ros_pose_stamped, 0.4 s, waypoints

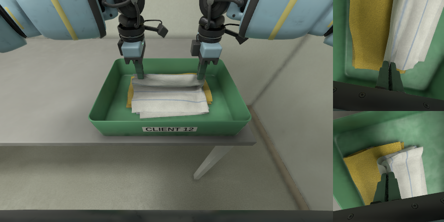R 605 -119 102, 0 0 -100, -100 -1 0, 3. L 605 92 104, 0 -1 -100, -100 -1 0, 3. Base. Head 0 52. Camera 228 0 372, 62 0 -78, 0 -100 0
right_pose: {position: {x: 0.6048, y: -0.1194, z: 0.1022}, orientation: {x: 0.710, y: -0.704, z: -0.001, w: 0.001}}
right_gripper: {position: 0.0031}
left_pose: {position: {x: 0.6051, y: 0.0925, z: 0.1041}, orientation: {x: 0.709, y: -0.705, z: 0.002, w: 0.005}}
left_gripper: {position: 0.0034}
base: {forward: 0.0000, left: 0.0000, turn_left: 0.000}
head: {pan: 0.002, tilt: 0.902}

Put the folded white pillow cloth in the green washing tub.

right_pose: {position: {x: 0.6362, y: -0.1192, z: 0.0656}, orientation: {x: 0.710, y: -0.704, z: 0.004, w: -0.004}}
right_gripper: {position: 0.0000}
left_pose: {position: {x: 0.6365, y: 0.0933, z: 0.0670}, orientation: {x: 0.710, y: -0.705, z: 0.008, w: 0.000}}
left_gripper: {position: 0.0061}
